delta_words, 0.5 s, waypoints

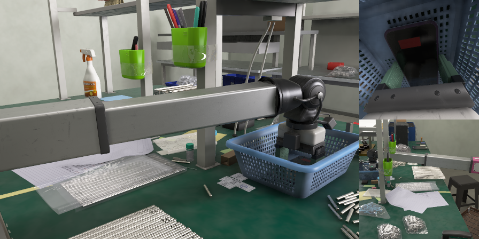R 282 318 713, 0 100 1, 63 0 -78, 78. Camera 338, -1 26 96, 100 2 0

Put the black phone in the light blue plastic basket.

R up 1 away 1 open 14
